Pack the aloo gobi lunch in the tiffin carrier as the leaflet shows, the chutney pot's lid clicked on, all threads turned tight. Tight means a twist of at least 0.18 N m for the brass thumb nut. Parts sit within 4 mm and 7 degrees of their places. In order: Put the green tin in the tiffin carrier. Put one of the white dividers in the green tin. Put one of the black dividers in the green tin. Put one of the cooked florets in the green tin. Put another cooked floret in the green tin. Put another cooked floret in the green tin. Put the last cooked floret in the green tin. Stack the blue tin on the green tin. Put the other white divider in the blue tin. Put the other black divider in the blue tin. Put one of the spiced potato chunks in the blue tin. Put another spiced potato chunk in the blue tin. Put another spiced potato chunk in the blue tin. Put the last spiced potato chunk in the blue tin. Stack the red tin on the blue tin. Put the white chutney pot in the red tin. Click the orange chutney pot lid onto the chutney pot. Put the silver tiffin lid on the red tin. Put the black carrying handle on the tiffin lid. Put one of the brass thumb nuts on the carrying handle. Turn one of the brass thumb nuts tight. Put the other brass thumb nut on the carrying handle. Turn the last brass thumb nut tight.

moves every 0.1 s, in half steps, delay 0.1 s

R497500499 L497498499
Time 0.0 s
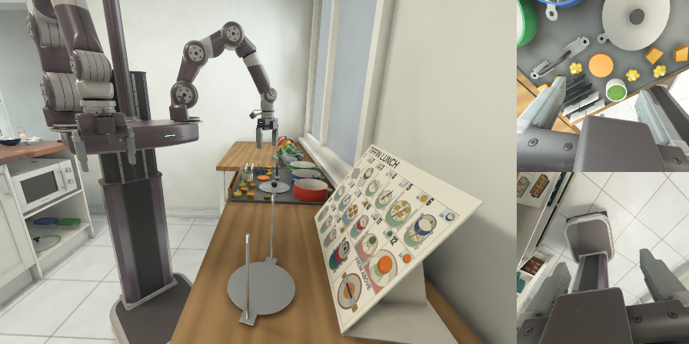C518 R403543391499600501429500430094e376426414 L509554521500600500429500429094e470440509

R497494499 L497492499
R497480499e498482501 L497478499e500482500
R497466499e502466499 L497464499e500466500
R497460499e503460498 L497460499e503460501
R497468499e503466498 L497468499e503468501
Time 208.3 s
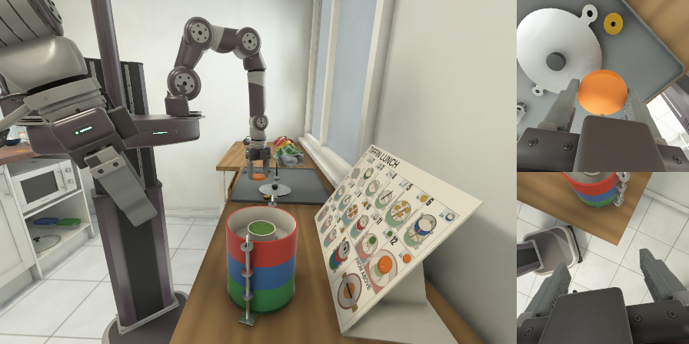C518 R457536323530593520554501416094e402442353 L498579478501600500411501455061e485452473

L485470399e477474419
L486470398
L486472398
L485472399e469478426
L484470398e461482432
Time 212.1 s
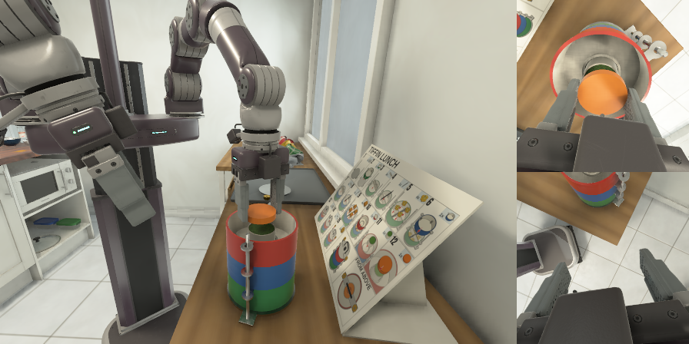C518 R457536323530593520554501416094e402441353 L502556351500600501411500455061e470458399

L502526503
L499518503
L497514502
L497516502
L498516501498500501500
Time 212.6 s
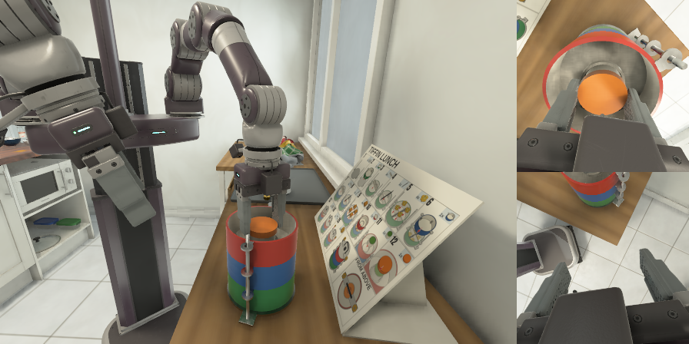C518 R457536323530593520554501416094e402441353 L502562351500600500411500455061e472462397

L499520503
hold
hold
L499508503
L499496503
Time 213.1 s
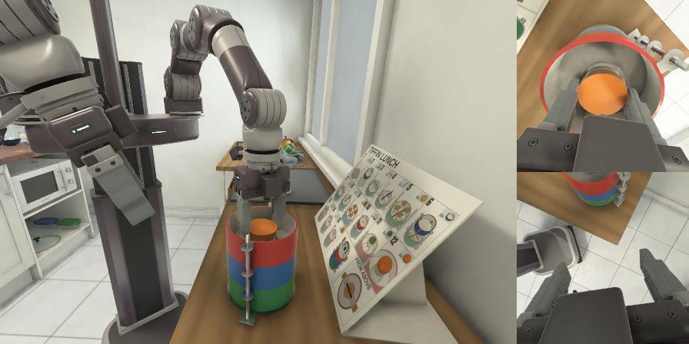C518 R457536323530593520554501416094e402441353 L502563351500600499411500455061e472463397

L499488503
L497480502
L497482502
hold
hold
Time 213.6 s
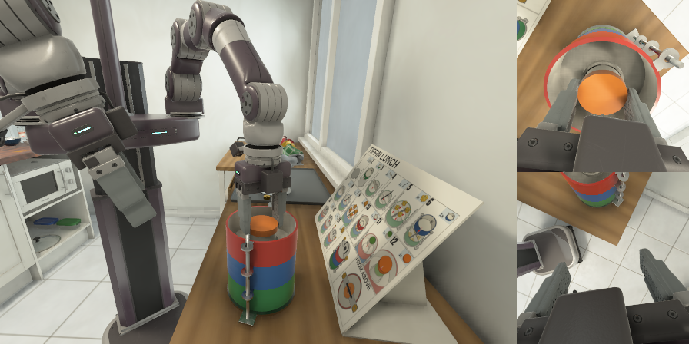C518 R457536323530593520554501416094e402441353 L502561351500600499411500455061e471461398

hold
L498504501
L498508504
L498510504
L498508501
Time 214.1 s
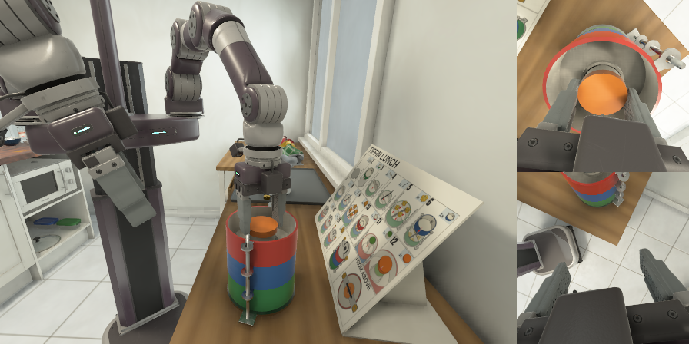C518 R457536323530593520554501416094e402441353 L502562351500600500411500455061e472462398

L498504501
hold
hold
L498500501500500500510
L498500501500500500509
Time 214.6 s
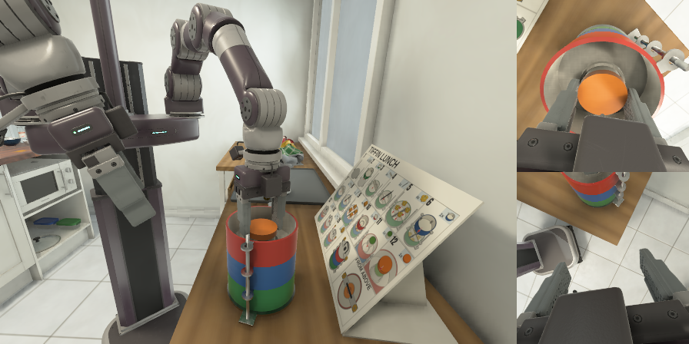C518 R457536323530593520554501416094e402441353 L502563351500600500411500455061e472463398

hold
hold
L499482503
L499452506
L501430519500498500500
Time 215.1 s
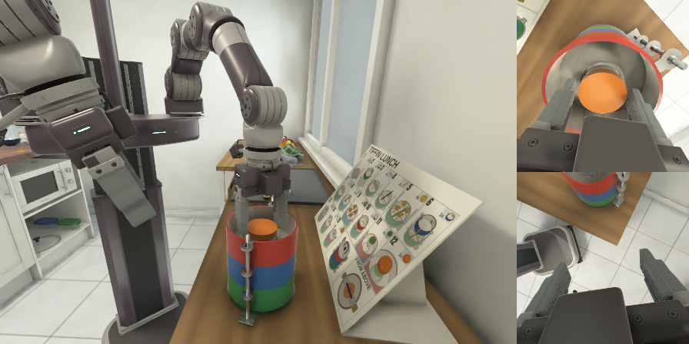C518 R457536323530593520554501416094e402441353 L502561351500600499411500455070e472462398

L503424544500496500500
L507442570500492500475
L508478594503490501500
L510506604503488501500
L511522606501488502500
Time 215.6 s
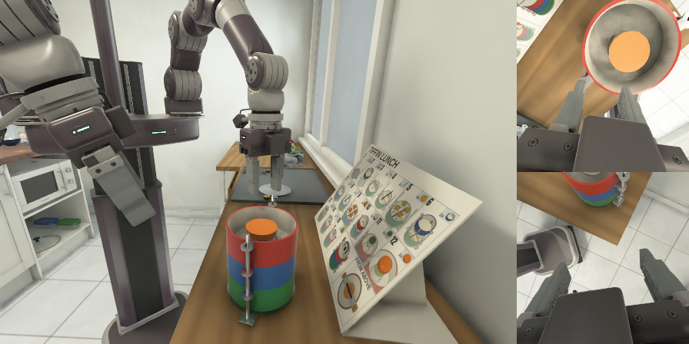C518 R457536323530593520554501416094e402441353 L504548368500600499414500449045e470446409

L510528607501488502500
L510528607503488501500
L508528608502488499500
L508528608502490499500
L510528607503490501500
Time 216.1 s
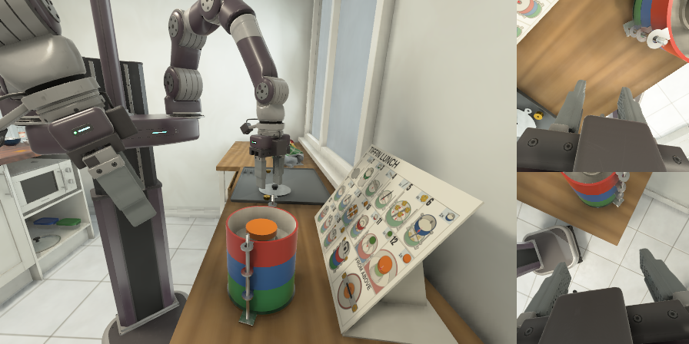C518 R457536323530593520554501416094e402441353 L507556396500600499420499440045e474442422

L509528605503488501500
L510528607502488499500
L510528607502488499500
L509528605503488501500
L510528607503488501500
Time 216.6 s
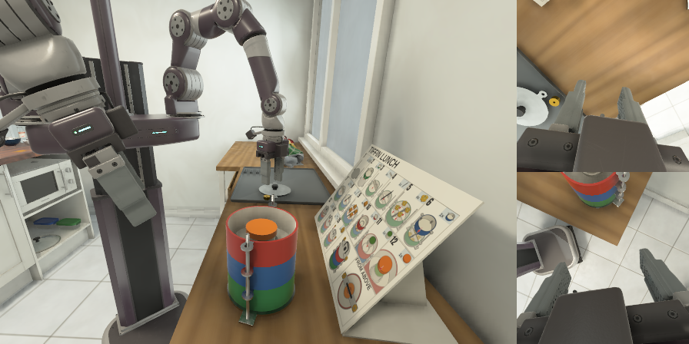C518 R457536323530593520554501416094e402441353 L511563425500600499427499432045e480443435

L509526605503488498500
L509526605503488498500
L507528606502488499500
L509528605502490499500
L509528605503490501500
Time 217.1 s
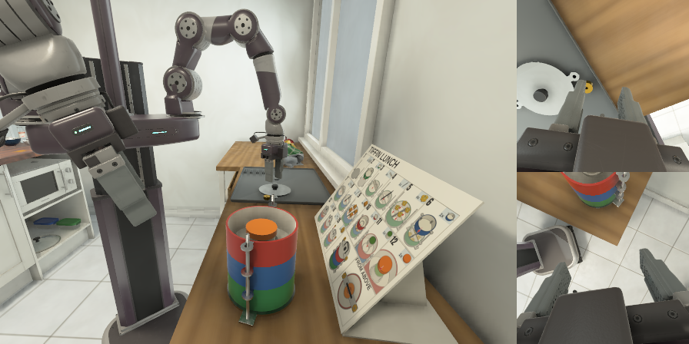C518 R457536323530593520554501416094e402441353 L514571453500600499435499424045e487448452

L509528605503488501500
L509526605503488498500
L510524600503490498500
L507522585502490499500
L504516563503492501500
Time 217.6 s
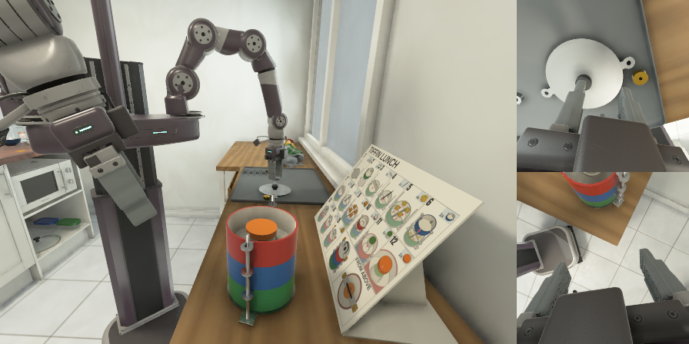C518 R457536323530593520554501416094e402441353 L517579480500600499443499418045e491456471

L500508536
L498502516
hold
hold
hold
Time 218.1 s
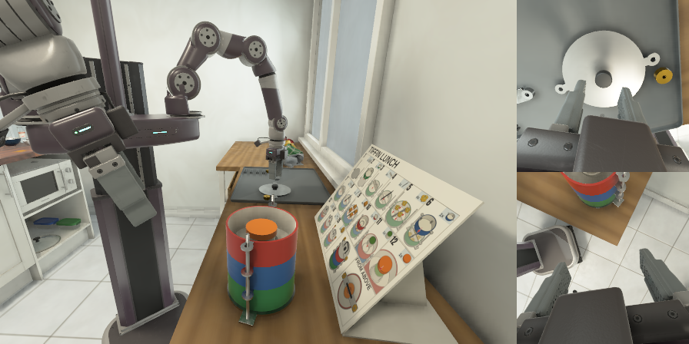C518 R457536323530593520554501416094e402441353 L517581487500600500445500416045e492459477

hold
hold
L494498499
hold
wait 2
L498520501
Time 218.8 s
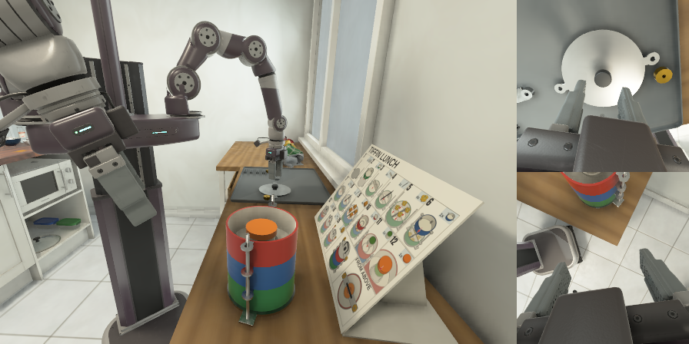C518 R457536323530593520554501416094e402441353 L517581487500600500445500416045e492459477

L497542499
L497546499
L498540501
L496528501
L496518501
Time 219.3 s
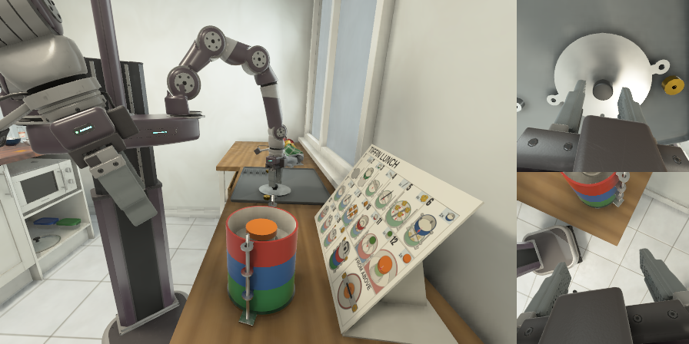C518 R457536323530593520554501416094e402441353 L517591487499600500445499416045e495467478

L497508499
hold
L498498501
L498498501499500498473
hold
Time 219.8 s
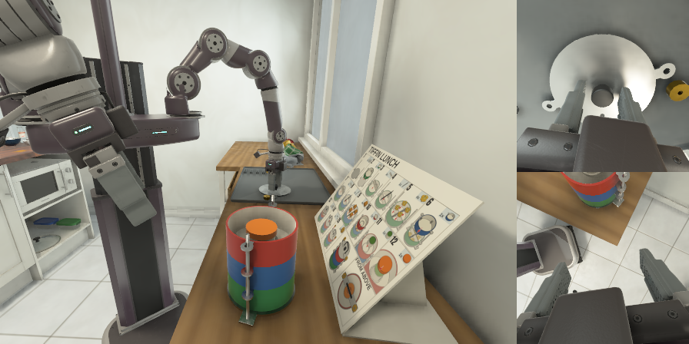C518 R457536323530593520554501416094e402441353 L517593487500600500445500416045e495470478

hold
hold
L497492499
L496466493
L495438482
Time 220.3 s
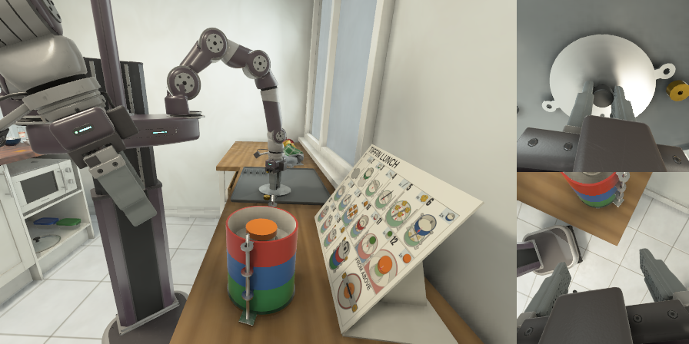C518 R457536323530593520554501416094e402441353 L517593487500600500445500416027e495469478

L490426456500502500500
L484428431500504500500
L482438413500504500500
L480452407498506501500
L481456404498506501500
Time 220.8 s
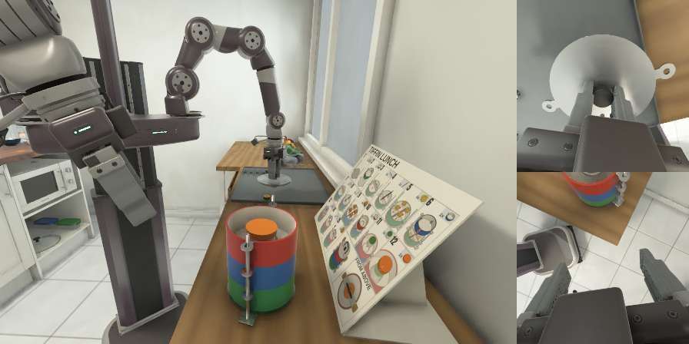C518 R457536323530593520554501416094e402441353 L515576473501600501444501417027e490453467

L481458404498504501500
L480458403498506501500
L480456400497506502500
L480456403497504502500e465472444
L479456401497506499500e461474447
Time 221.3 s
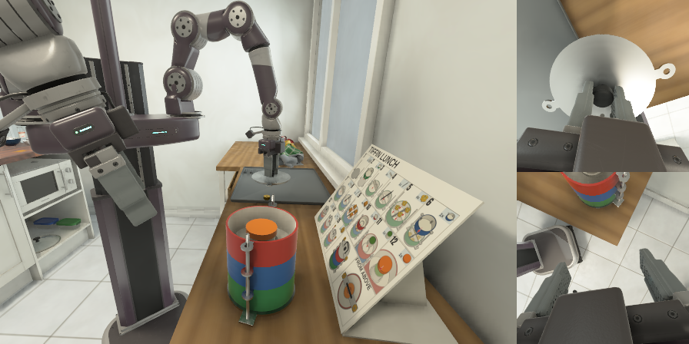C518 R457536323530593520554501416094e402441353 L510565446500600501440501420027e483443449

L479458401497506499500e464476450
L481456401498506501500e469480454
L481458401
L481460401498504501500
L485464399497506499500
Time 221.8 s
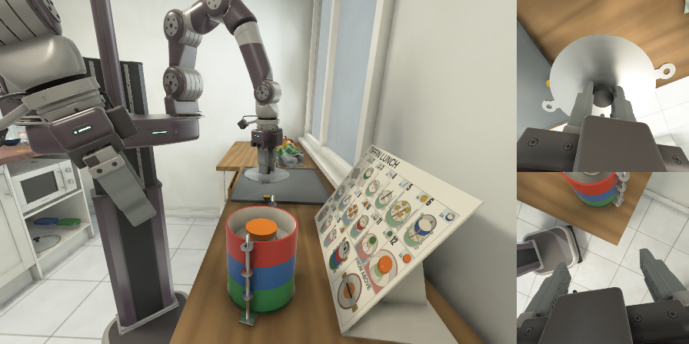C518 R457536323530593520554501416094e402441353 L506553420500600501436501423027e473436436

L486470398497506502500
L489478394497506502500
L490484393497506499500
L495490392497506499500
L497494393498506501500
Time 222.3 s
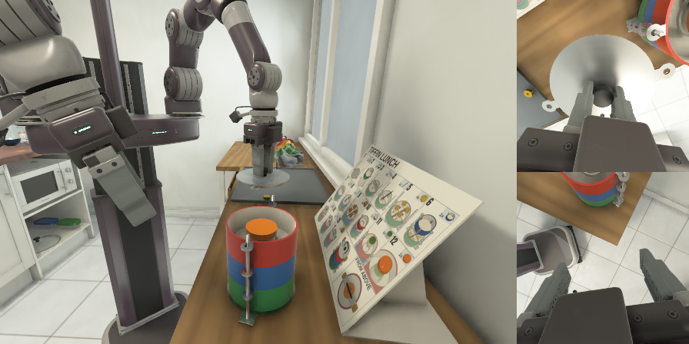C518 R457536323530593520554501416094e402441353 L503547392500600501432501427027e469437423

L497498393498506501500
L496498394497506499500
L496498399
L498498405497504499500
L497498425497504499500
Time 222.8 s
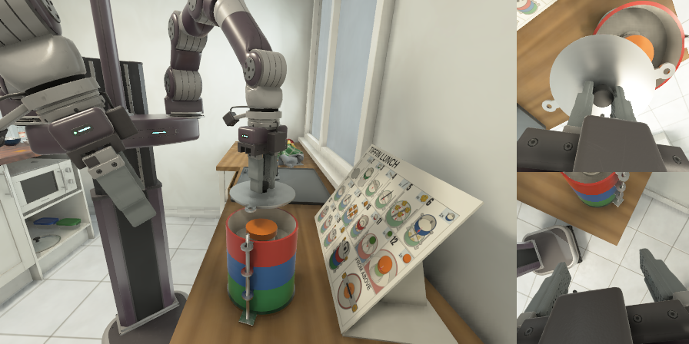C518 R457536323530593520554501416094e402441353 L503547363500600501429501430027e470446407

L498498451497504499500
L499498477
L498498497499500498500
L498496501
hold
